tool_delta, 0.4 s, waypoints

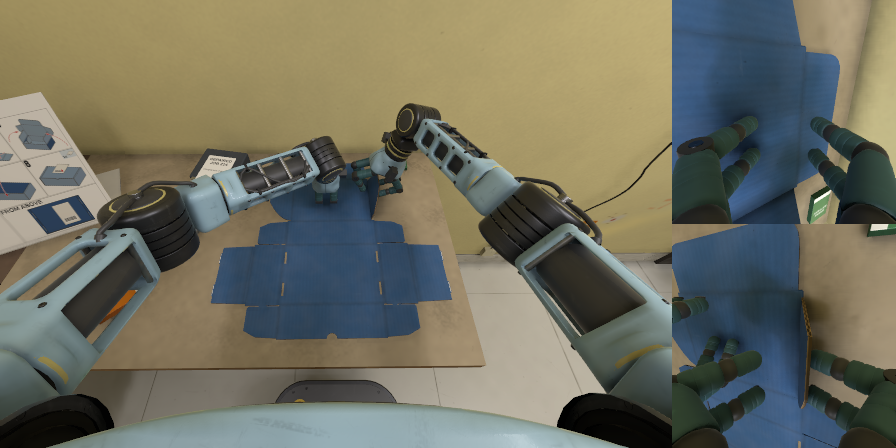R 85 561 489, -37 93 0, 93 37 1, 35, tips 19 -25 110, 19 26 110, -19 26 110, -19 -25 110. L -26 567 514, -1 86 50, -2 -50 86, 50, tips 19 33 131, 19 -33 131, -19 -33 131, -19 34 131. Base. Head 0 56. Camera 601, 0 83 56, 100 0 0

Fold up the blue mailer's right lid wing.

R500501501501500500496t500504500i500500500m500499499r500504500 L499495506500500499512t500500500i500489501m500488501r500500500 B500500500
